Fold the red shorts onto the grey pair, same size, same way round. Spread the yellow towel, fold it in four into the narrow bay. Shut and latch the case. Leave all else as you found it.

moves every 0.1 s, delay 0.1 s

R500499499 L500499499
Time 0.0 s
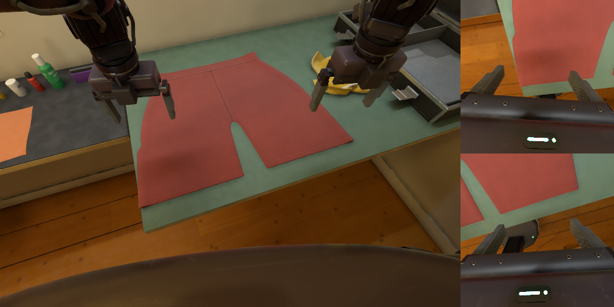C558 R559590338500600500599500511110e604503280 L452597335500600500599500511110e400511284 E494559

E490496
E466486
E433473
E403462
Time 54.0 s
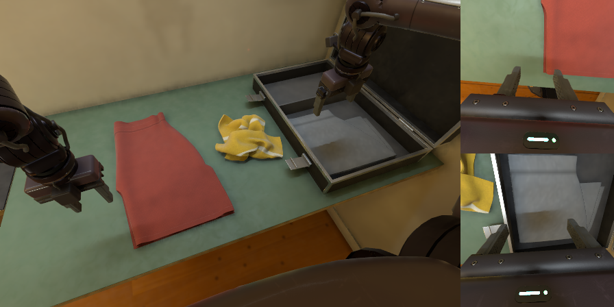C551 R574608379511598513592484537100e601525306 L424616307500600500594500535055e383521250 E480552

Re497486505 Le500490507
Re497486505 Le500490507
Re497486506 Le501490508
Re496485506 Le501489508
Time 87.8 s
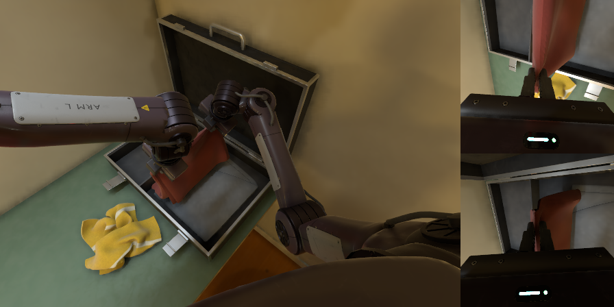C551 R482632384472587540569547445008e537612293 L449632343464588530567547443007e422533287 E480552

R489498508 L488498508e497501499
R495501503 L494502503e500504501
R500505498 L500507498e502506502
R504512495e512501502 L504512495e504510504
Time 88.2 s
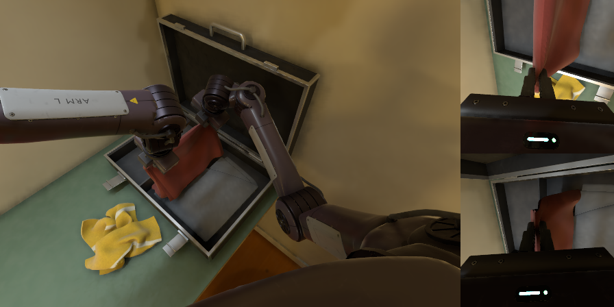C552 R478633388472587540570547445008e538609298 L444633347464588530567547443007e421532286 E480552

R505516494 L505516494e505512504
R506515494 L506516494e506511504
R507513493 L507513493
R508511492 L507511492
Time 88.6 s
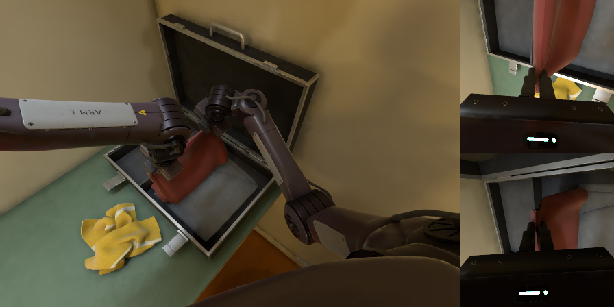C551 R479639386472587540569547445008e543611297 L446639346464588530567547442007e422536287 E480552

R509511490 L509511490
R510509490 L511510489
R511508489 L511508489
R510506490 L509506490
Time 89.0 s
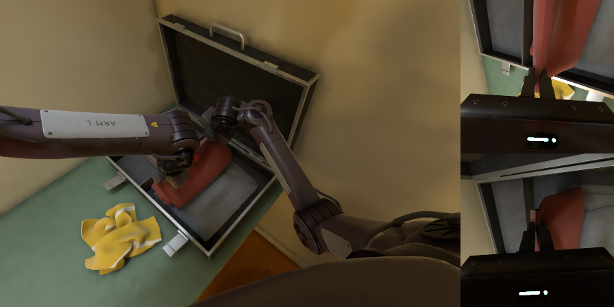C551 R483644383472587540569547445008e547614293 L450644342464588531567547443007e425540289 E480552

R508504493 L507504492
R504501496 L503502495
hold
L499499498
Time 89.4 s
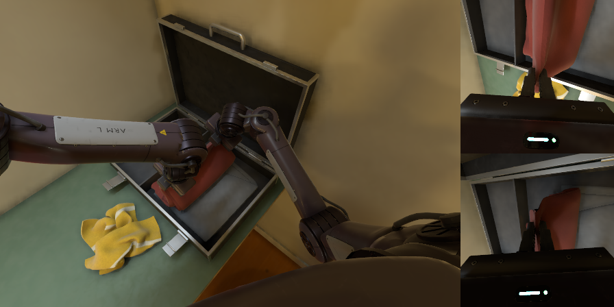C551 R487647380472587540569547446008e550616290 L453647340464588531567547442007e426541290 E480552

hold
hold
R500499498
hold
R502501497 L502501497
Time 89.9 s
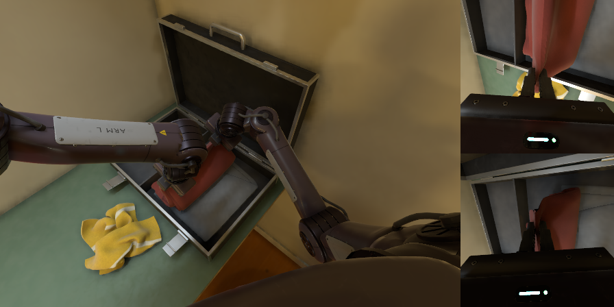C551 R487647380472587540569547445008e550616289 L453647339464588531567547443007e426541289 E480552

R505503494 L505503494
R508505491 L508506491
R510507490 L511507489
R511508489 L512508488
